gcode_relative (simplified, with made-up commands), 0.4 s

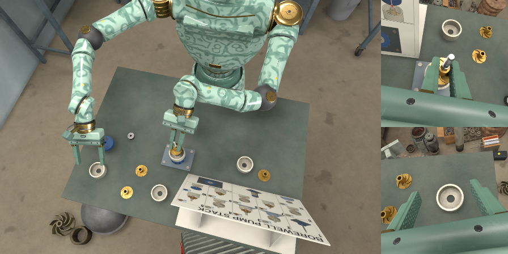R 763 -342 920, 70 15 -70, 19 -98 -2, 78. L 652 -51 955, 72 -7 -69, -9 -100 0, 16. Base. Camera 926 101 1821, -38 -12 -92, -24 97 -3

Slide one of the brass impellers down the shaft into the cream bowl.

T2 G91 G1 X0.0 Y0.5 Z-19.5 A0.0 B0.0 C0.0 S8.0
